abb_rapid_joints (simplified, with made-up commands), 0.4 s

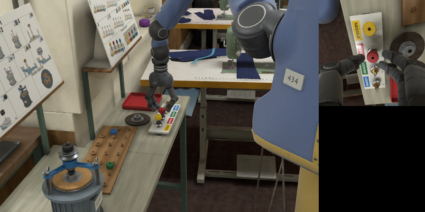R joints 51 134 -109 117 -36 3 133, -9 -819 84, -1 -1 -100, 46 -89 0, 37, tips 0 -29 177, 15 33 178, -15 28 178. Torso joints 746. Base. Camera 1062 539 936, -55 -71 -44, -78 63 -4
MoveAbsJ [51.3,133.6,-109.4,117.3,-36.1,3.1,133.1], v10, fine, tool0;
g_MoveTo 36.7;
Set_thumb [0.0,-28.7,176.7];
Set_index [15.2,33.3,178.4];
Set_middle [-15.2,27.7,178.2];
Set_torso [745.8];
Set_base [0.0,0.0,0.0];

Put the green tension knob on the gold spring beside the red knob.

MoveAbsJ [49.7,134.6,-105.8,119.3,-37.7,3.7,134.2], v80, fine, tool0;
g_MoveTo 33.8;
Set_thumb [0.0,-28.6,176.7];
Set_index [15.2,27.8,178.0];
Set_middle [-15.2,27.4,178.2];
Set_base [0.2,0.1,0.1];
